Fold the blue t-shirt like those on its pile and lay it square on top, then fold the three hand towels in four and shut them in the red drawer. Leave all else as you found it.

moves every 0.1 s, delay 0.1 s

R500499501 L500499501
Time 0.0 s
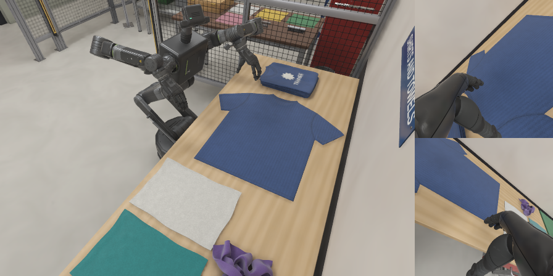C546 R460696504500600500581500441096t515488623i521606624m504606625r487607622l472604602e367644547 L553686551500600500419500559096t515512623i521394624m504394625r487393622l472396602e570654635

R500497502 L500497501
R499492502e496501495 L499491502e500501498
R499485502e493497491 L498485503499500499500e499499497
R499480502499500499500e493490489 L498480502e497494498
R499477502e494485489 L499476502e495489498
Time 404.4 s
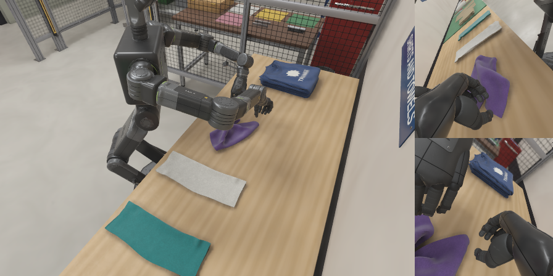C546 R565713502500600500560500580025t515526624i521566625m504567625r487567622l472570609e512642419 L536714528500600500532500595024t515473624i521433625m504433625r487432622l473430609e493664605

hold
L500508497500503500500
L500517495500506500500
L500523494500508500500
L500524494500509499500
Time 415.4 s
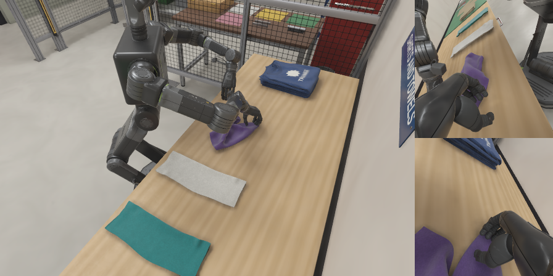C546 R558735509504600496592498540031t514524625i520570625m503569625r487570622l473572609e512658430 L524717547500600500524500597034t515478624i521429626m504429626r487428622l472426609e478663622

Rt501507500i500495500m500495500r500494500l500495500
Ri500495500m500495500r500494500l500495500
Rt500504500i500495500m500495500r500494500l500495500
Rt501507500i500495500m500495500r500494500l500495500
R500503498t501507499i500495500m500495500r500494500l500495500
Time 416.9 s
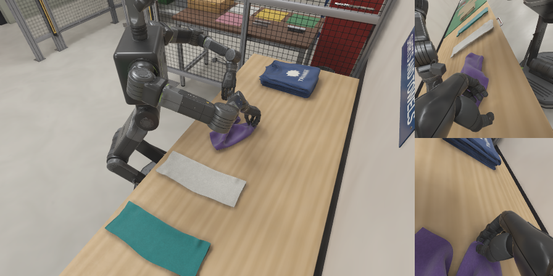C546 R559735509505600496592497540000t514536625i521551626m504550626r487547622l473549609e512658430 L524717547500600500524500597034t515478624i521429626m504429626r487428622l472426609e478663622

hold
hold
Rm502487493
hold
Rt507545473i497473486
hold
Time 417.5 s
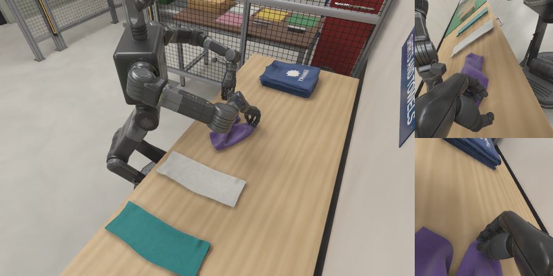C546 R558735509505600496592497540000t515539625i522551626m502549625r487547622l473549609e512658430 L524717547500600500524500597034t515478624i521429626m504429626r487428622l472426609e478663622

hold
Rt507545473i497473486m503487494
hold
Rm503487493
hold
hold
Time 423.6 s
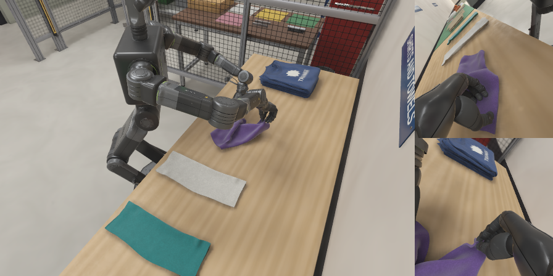C546 R572718496500600499581500559000t515539625i522551626m503549626r487547622l473549609e512643420 L536736523501600495545504589029t515474624i521431625m504430625r487432622l472430609e493674596

Lt500496500r500502500l500503500
Lt500501501m500501500r500503500l500503500
Lt500502501l500503500
Lt500503501m500501500r500503500
L499498500l500502500
L500493501t500504501i500499500r500499500l500499500
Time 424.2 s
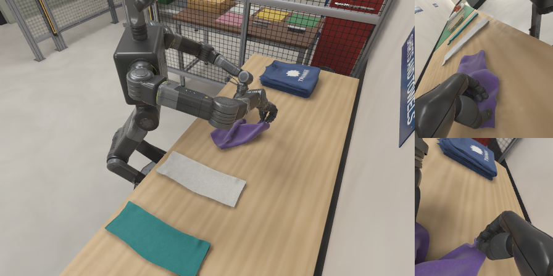C546 R572717496500600499581500559000t515539625i522551626m503549626r487547622l473549609e512643420 L536736523501600495545504589019t516468623i521434625m504433625r487437622l472435609e493674595

L501488502500499500500t500506501i500497501m500498501r500495500l500495500
L502489502499496500500t500506501i500496501m500497501r500492500l500492500
L502494501500493500500
L501498501500492500500
L501498501500491500500
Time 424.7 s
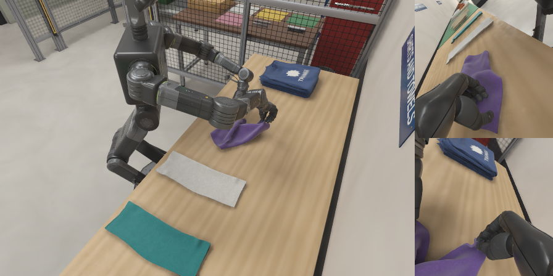C546 R572718496500600499581501559000t515539625i522551626m503549626r487547622l473549609e512643420 L537732524501600495540505591029t515475625i521431626m504431626r487431622l472429609e493673597

L501499501500490500500
L501499500501490500500
L501499500501490500500
L501498500500491500500
L501499501500491499500
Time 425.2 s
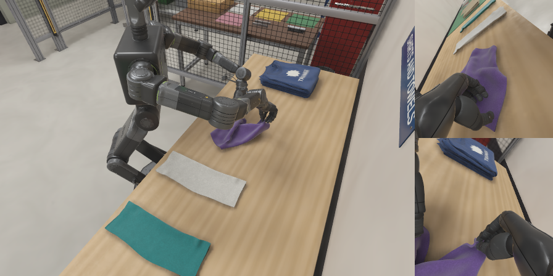C546 R572718496500600499581500559000t515539625i522551626m503549626r487547622l473549609e512642420 L538732524502600496523504597030t515476625i521431626m504430626r487430622l472428609e491673601

L501500501500492499500
L502506501500495500500
L502511501
L501509500500499500500
hold
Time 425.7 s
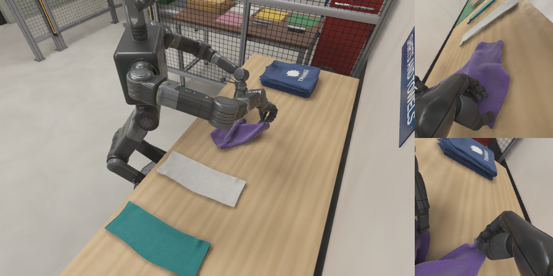C546 R572717497500600499581500559000t515539625i522551626m503549626r487547622l473549609e512643420 L539735525502600496512504599030t515476625i521431626m504430626r487430622l472428609e489675602

Lt499501500
hold
L499500500
L499501500i501499500
L499502500
hold
L499502500
hold
Lt499501499i500499499
L499503500
hold
Lm500501499r500501500l500501500
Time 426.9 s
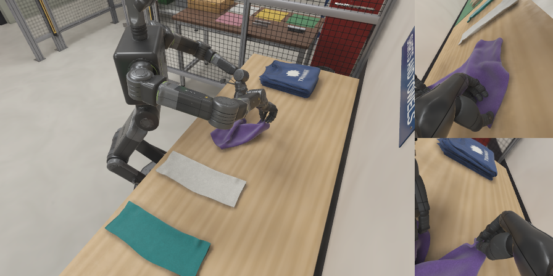C546 R572718496500600499581500559000t515539625i522551626m503549626r487547622l473549609e512643420 L539736525503600496512504599031t515476624i521430625m504430626r487430622l472428609e489675601

Lt500493499i499503500m500503499r500505500l500505500
Lt501484497i499508499m500505499
Lt502475493i499512497m500507498
Lt502481495i500510498r500503500l501502500
Lt501495499i500504499m500504499r500504500l501503500
Lt499505503i500500501m500501501r500504500l500504500
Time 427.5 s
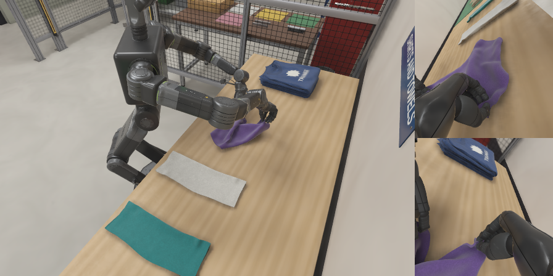C546 R572718496500600499581501559000t515539625i522551626m503549626r487547622l473549609e512643420 L539736524503600496512504599004t517457619i520439623m504437623r487435622l472433609e489676601

L499500500t499507503i500499501m500501501r500504500l500504500
Lt499507503l500503500
Lt500506502m500501501r500503500l500503500
Lt500505502
Lt500503501i500499501
Lt501490497i500505499m500504499l500501500
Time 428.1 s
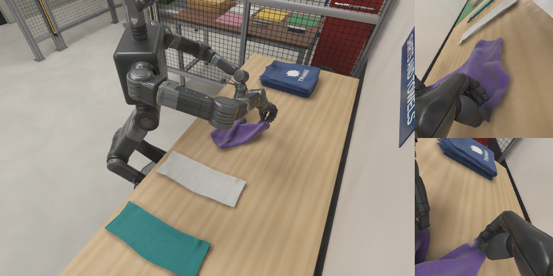C546 R572717496500600499581500559000t515539625i522551626m503549626r487547622l473549609e512643420 L539736524503600496512504599010t516464623i520439624m504439625r487442622l472439609e489676601

L499502501t503475489i500513496m501508497r500501500l500501500
L499503501t505465481i500519492m501512495
Li499518493r500502500l500502500
Lm500511496r500502500
Lt504470482i498519492r500502500l500502500
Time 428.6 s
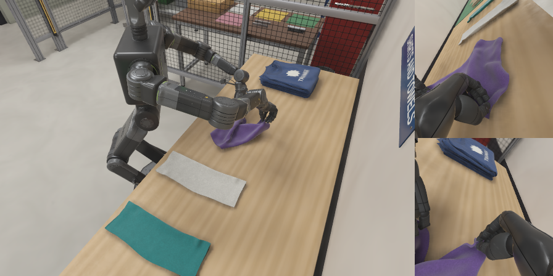C546 R572718496500600499581500559000t515539625i522551626m503549626r487547622l473549609e512643420 L540736524503600496512504599000t516457621i521442624m505442624r487443622l472441609e489676601

L499503500i500520492m500512496r500502500l500502500
Lt505469481r500502500l500502500
L500503500501500500500m501512495r500502500l500502500
Lt506467481i503521491r500502500l500502500
Lm501512495
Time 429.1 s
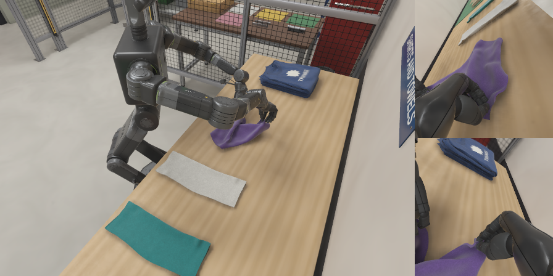C546 R572717496500600499581500559000t515539625i522551626m503549626r487547622l473549609e512643420 L539736524503600496512504599000t514457621i517443624m503443624r487446622l472444609e489676601

L499503501
Lt504467480i499522490r500501500l501501500
L497503501m502512495
Lr500501500l500501500
Ll500501500
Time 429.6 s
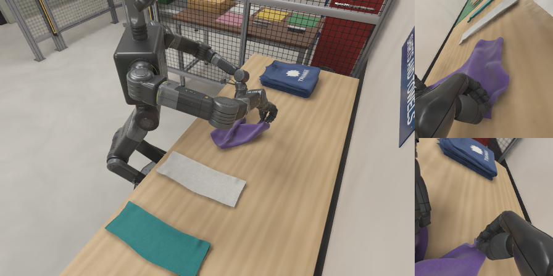C546 R572718496500600499581501559000t515539625i522551626m503549626r487547622l473549609e512643420 L540736524503600496512504599000t517457622i521442624m504445625r487448622l473446609e489675601

Lm501512494r500501500
hold
hold
L497504501
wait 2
R499497499 L497495501
R500495498 L497487501
R500493498 L498480501t504466479i498523490
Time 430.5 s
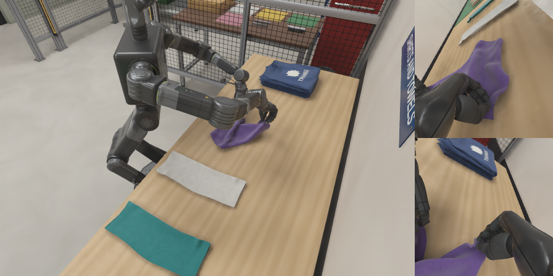C546 R572717496500600499581501559000t515539625i522551626m503549626r487547622l473549609e512642420 L539735524503600496512503599000t518457622i521442625m504445625r487449622l472447609e489675601

R500492498 L497476501
R500490497500501500500 L496475501
R501489497500502500500 L495476502500499500500m501512494r500501500l500501500
R501488497500505500500 L493477502501498501500
R501485497500508500500 L489477502501497501500
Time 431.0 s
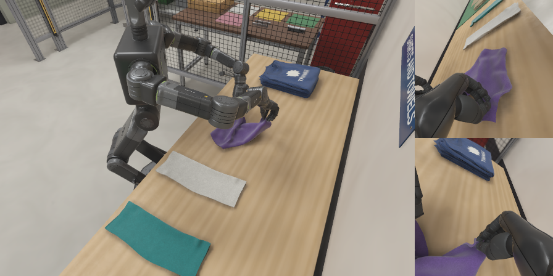C546 R573713495500600499582501557000t515539625i522551626m503549626r487547622l473549609e512640419 L538723525503600497511503599000t519456622i523443625m505445625r487449622l472447609e489671605

R501483496501509500500 L485477502501497501500m499512494
R501481496500509500500 L482477502501496501500
R501479496500509500500 L480477501501496501500
R502477497500509499500 L478477502501496501500t502466479i497523489e495488513
R501477496500509500500 L478477502501496501500i497524489l500501500e495487513
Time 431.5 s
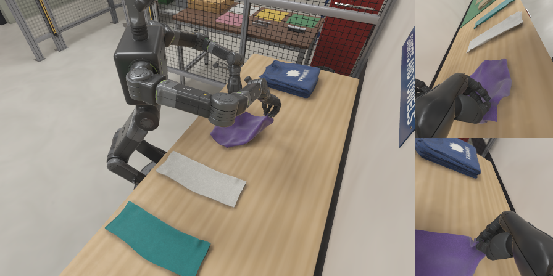C546 R574703493500600500590500543000t515539625i522551626m503549626r487547622l473549609e511636417 L529711526501600499504501600000t519456621i523443625m503449624r487450622l472448609e486666612

R501476496500510500500 L479477501501497501500r500501500
R501476496500510500500e501485502 L481476500501497501500m502510496
R501477497500509500500 L484474500500496501500
R501476497500508499500 L487473500499497501500m502510495
R500476497500507498500t507545473 L488473500498497500500t503465479i499525489l500501500
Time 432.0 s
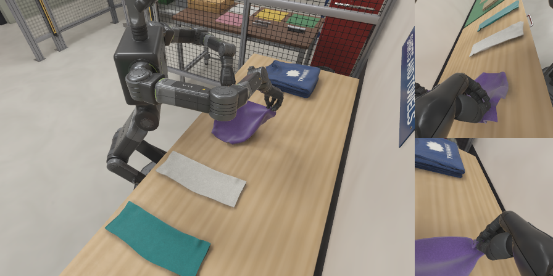C546 R575691491500600500596500526000t515539625i522551626m503550626r487547622l473549609e511630417 L519698527500600499497501600000t518456622i521442625m504449624r487451622l472449609e484660618

R500476497500507498500 L489473499497497500500i499525488
R499477497500507498500 L489473499497497500500
R500477498500507498500 L490473500497497500500t503465478m500511494r500501500
R500477498500507499500 L490473500497497500500
R500477498500507499500e499487502 L491473499497498500500
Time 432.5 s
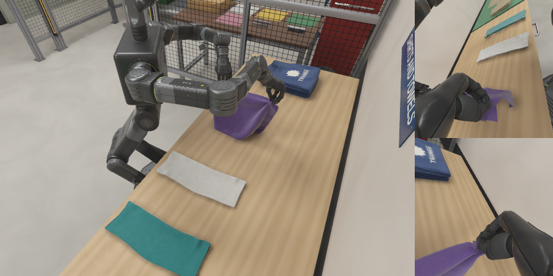C546 R576679490504600500599496514000t515539625i522551626m503550626r487547622l473549609e511624417 L514684527501600494492506599000t519455622i521442626m505448625r487451622l472450609e483656621

R500477497500507498500e499485503 L492473499498498500500
R499478497500507498500 L493474499498498500500
R499479498500506498500 L493475499498497501500
R500478498500506498500 L494475499498497501500
R500479497500506499500 L495476499498498500500
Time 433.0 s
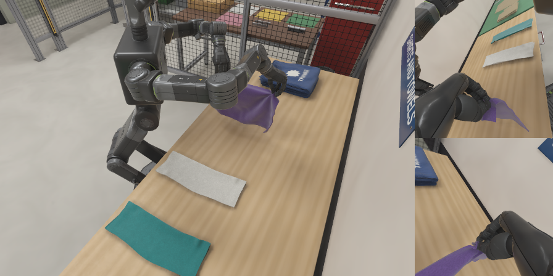C546 R576668489507600500600493501000t515539625i522551626m503550626r487547622l473549609e510618418 L511670526501599490487510599000t519455622i521442626m505448625r487452622l472450609e483650623

R500480497500505499500 L495478499498498500500e501488502
R500482498500505498500 L496480498498498500500
R500489498 L497488499
L498495499
hold
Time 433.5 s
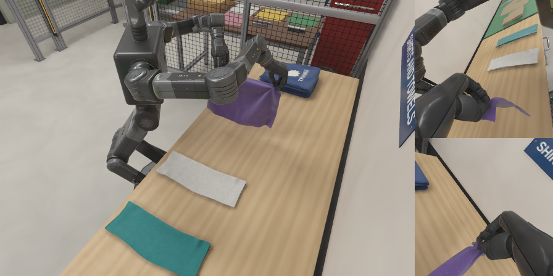C546 R576660489509600500599491494000t515539625i522551626m503550626r487547622l473549609e510614419 L510661526502599487485513598000t519455622i521442626m505447625r487452622l472450609e483645623

hold
hold
hold
hold
hold
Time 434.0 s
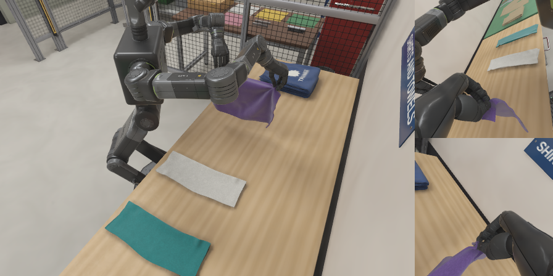C546 R576660489509600500599491494000t515539625i522551626m503550626r487547622l473549609e510614420 L510661525502599487484513598000t519455622i521442626m505447625r487452622l472450609e483645623

hold
hold
hold
hold
hold
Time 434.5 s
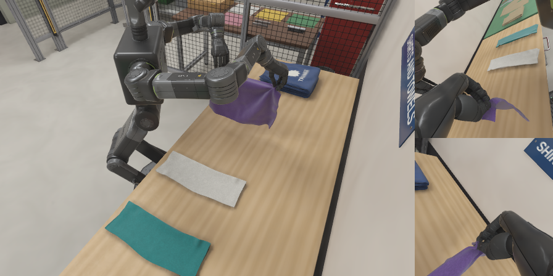C546 R576660489509600500599491494000t515539625i522551626m503550626r487547622l473549609e510614420 L510661525502599487485513598000t519455622i521442626m505447625r487452622l472450609e483645623

hold
hold
hold
hold
hold
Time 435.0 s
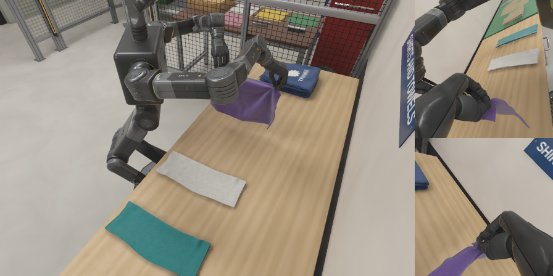C546 R576660489509600500599491494000t515539625i522551626m503550626r487547622l473549609e510614420 L510661525502599487485513598000t519455622i521442626m505447625r487452622l472450609e483645623

hold
hold
hold
hold
hold
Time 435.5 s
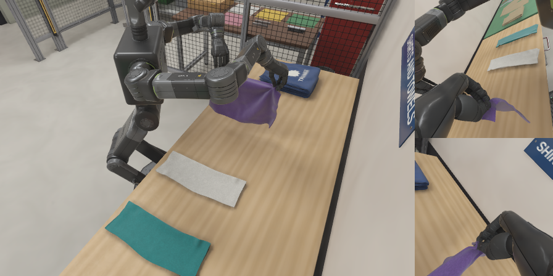C546 R576660489509600500599491494000t515539625i522551626m503550626r487547622l473549609e510614420 L510661525502599487485513598000t519455622i521442626m505447625r487452622l472450609e483645623

hold
hold
hold
hold
hold
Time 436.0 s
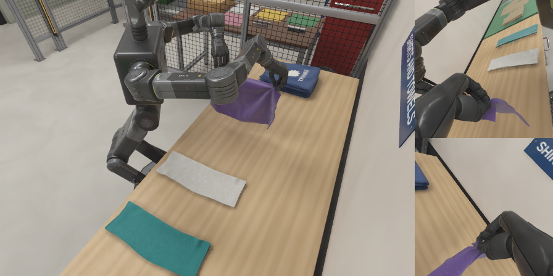C546 R576660489509600500599491494000t515539625i522551626m503550626r487547622l473549609e510614420 L510661525502599487485513598000t519455622i521442626m505447625r487452622l472450609e483645623

hold
hold
hold
hold
hold
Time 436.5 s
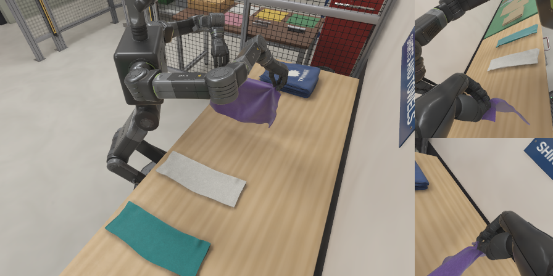C546 R576660489509600500599491494000t515539625i522551626m503550626r487547622l473549609e510614420 L510661525502599487485513598000t519455622i521442626m505447625r487452622l472450609e483645623

hold
hold
hold
hold
hold
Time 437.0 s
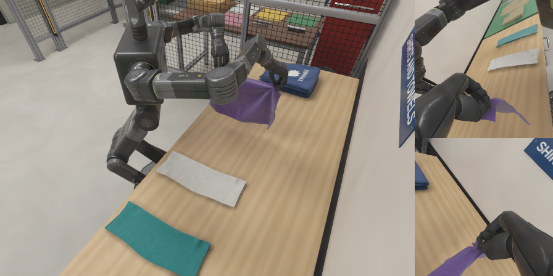C546 R576660489509600500599491494000t515539625i522551626m503550626r487547622l473549609e510614420 L510661525502599487485513598000t519455622i521442626m505447625r487452622l472450609e483645623

hold
hold
hold
hold
hold
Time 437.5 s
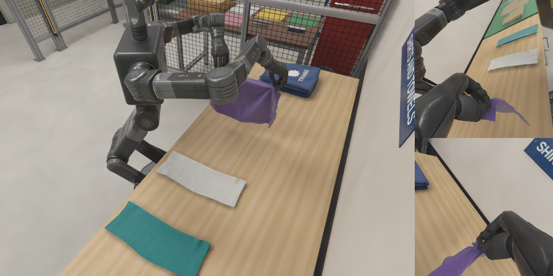C546 R576660489509600500599491494000t515539625i522551626m503550626r487547622l473549609e510614420 L510661525502599487485513598000t519455622i521442626m505447625r487452622l472450609e483645623

hold
hold
hold
hold
hold
